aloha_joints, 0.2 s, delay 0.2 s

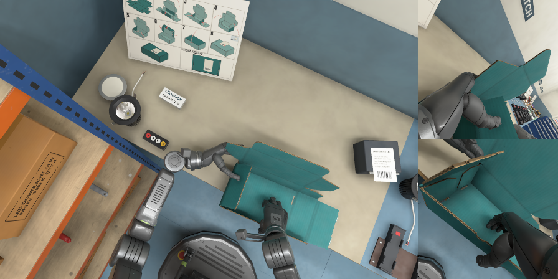R joints 27 7 -47 102 5 -89 37, 419 11 782, -12 -2 -99, 97 21 -13, 71, tips 15 3 124, 22 87 126, 4 90 125, -12 91 122, -28 92 108. L joints 19 19 -2 75 100 -59 12, 528 157 876, -4 -100 -3, -99 4 15, 62, tips 16 -1 124, 21 -78 125, 4 -78 126, -13 -78 122, -28 -80 109. Torso joints 299. Base. Camera 367 205 1762, 20 10 -97, 48 -88 1
[0.336, 0.339, -0.033, 1.305, 1.748, -1.037, 0.213, 0.65, 0.016, -0.001, 0.124, 0.021, -0.078, 0.125, 0.004, -0.078, 0.126, -0.013, -0.078, 0.122, -0.028, -0.080, 0.109, 0.463, 0.114, -0.819, 1.780, 0.095, -1.562, 0.648, 0.73, 0.015, 0.003, 0.124, 0.022, 0.087, 0.126, 0.004, 0.090, 0.125, -0.012, 0.091, 0.122, -0.028, 0.092, 0.108, 0.299, 0.000, 0.000, 0.000]

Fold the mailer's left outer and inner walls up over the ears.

[0.334, 0.301, -0.057, 1.262, 1.710, -0.998, 0.154, 0.29, 0.017, -0.035, 0.121, 0.021, -0.063, 0.123, 0.004, -0.070, 0.123, -0.013, -0.076, 0.122, -0.028, -0.078, 0.109, 0.467, 0.107, -0.817, 1.734, 0.114, -1.566, 0.638, 0.82, 0.015, 0.004, 0.124, 0.021, 0.096, 0.125, 0.004, 0.101, 0.126, -0.012, 0.091, 0.122, -0.028, 0.092, 0.108, 0.299, 0.000, 0.000, 0.000]
